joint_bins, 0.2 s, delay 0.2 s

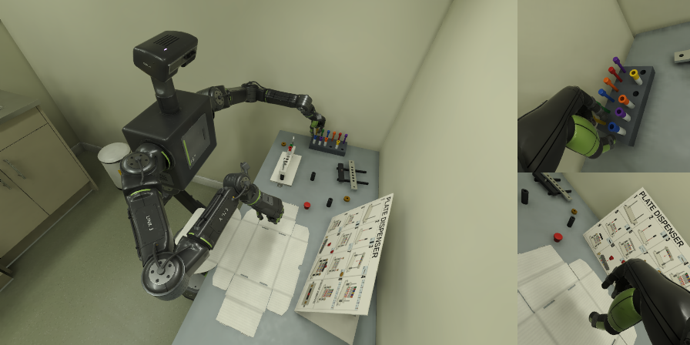R joints 77 48 -79 132 51 -80 64, 414 -104 172, 0 0 -100, 94 33 0, 28, tips 15 17 124, 15 76 125, 6 43 74, -10 40 66, -21 39 59. L joints 25 70 -23 94 40 -76 62, 481 543 108, 0 0 -100, -67 -74 0, 15, tips 15 -26 124, 15 -68 126, 6 -44 74, -10 -40 66, -21 -39 59. Torso joints 426. Base. Camera 525 -574 897, -22 66 -72, 95 32 1

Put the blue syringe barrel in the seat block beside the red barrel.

128 128 128 128 128 128 128 73 128 128 128 128 128 128 128 128 128 128 128 128 128 128 128 128 128 128 128 128 128 128 40 128 128 128 128 128 128 128 128 128 128 128 128 128 128 128 128 128 128 128
